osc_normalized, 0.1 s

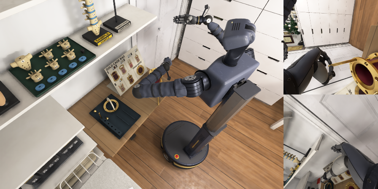R 601 -123 1372, 1 100 -4, 100 -1 -9, 96, tips 15 -12 123, 21 106 124, 4 106 125, -13 107 122, -28 104 102. L 523 46 1061, 76 -1 -65, -1 100 -3, 0, tips 18 -35 106, 19 -55 108, 6 -45 64, -10 -42 57, -22 -41 52. Base. Camera -243 752 2058, 48 -30 -82, -53 -85 0

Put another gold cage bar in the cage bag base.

[0.000, 0.000, 0.000, 0.000, 0.000, 0.000, -1.00, 0.000, 0.000, 0.000, 0.000, 0.000, 0.000, 0.000, 0.000, 0.000, 0.000, 0.000, 0.000, 0.000, 0.000, 0.000, 0.000, 0.000, -0.076, -0.012, 0.008, 0.000, 1.00, 0.000, 0.000, 0.000, 0.000, 0.000, 0.000, 0.000, 0.000, 0.000, 0.000, 0.000, 0.000, 0.000, 0.000, 0.000, 0.000, 0.000, 0.000]
